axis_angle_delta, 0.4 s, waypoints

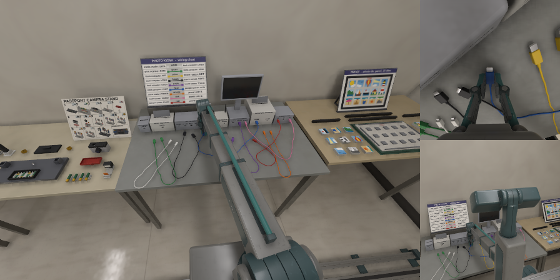R 832 124 877, 3 -2 -100, -56 -83 0, 16. Base. Camera 35 162 1659, 68 -7 -73, -10 -100 0

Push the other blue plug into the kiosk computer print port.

position: 0.9 -1.1 2.8; rotation: 0.00 0.00 1.00 14.2; gripper: 0.1
base: 0.0 0.0 0.0
